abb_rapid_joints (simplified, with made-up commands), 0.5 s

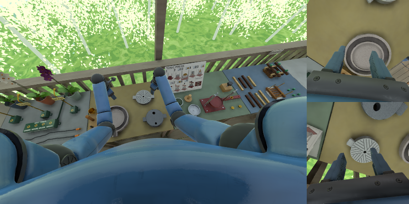R joints -14 24 83 5 -101 -28, 573 -71 1009, 6 10 -99, -68 73 3, 58. L joints 10 20 88 3 -104 118, 562 286 1008, 7 -4 -100, -80 -60 -3, 58. Torso joints 831. Base. Camera 94 -7 1737, 45 -5 -89, -11 -99 0
T_ROB_R: MoveAbsJ [-14.3,23.6,82.6,4.9,-101.4,-27.6], v10, fine, tool0;
T_ROB_R: g_MoveTo 58.0;
T_ROB_L: MoveAbsJ [9.6,20.1,87.9,3.1,-104.4,117.9], v10, fine, tool0;
T_ROB_L: g_MoveTo 58.0;
Set_torso [831.4];
Set_base [0.0,0.0,0.0];

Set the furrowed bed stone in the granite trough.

T_ROB_R: MoveAbsJ [-13.5,27.2,74.8,6.5,-97.7,12.8], v80, fine, tool0;
T_ROB_L: MoveAbsJ [4.7,25.0,78.4,5.5,-101.0,109.7], v150, fine, tool0;
Set_base [0.1,-0.1,0.0];
